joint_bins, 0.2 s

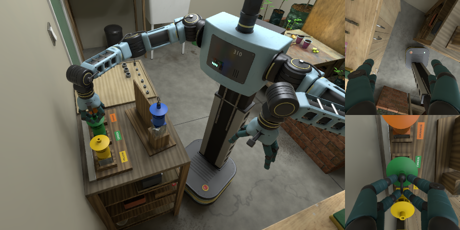R joints 72 34 -63 58 -112 96 43, 601 -292 1031, 0 0 -100, -92 40 0, 17, tips 19 -17 130, 19 16 130, -19 9 130, -19 -9 130. L joints 90 80 -72 133 -78 103 -36, 341 278 1153, 0 0 -100, 0 -100 0, 112, tips 19 66 131, 19 -66 131, -19 -66 131, -19 66 131. Torso joints 803. Base. Camera 808 336 1708, -51 -45 -74, -70 71 5

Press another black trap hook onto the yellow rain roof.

136 129 130 130 130 138 129 35 128 129 129 128 130 129 128 134 129 128 122 129 128 128 128 128 128 128 128 255 128 128 128 128 128 128 128 128 128 128 128 128 128 128 128 128
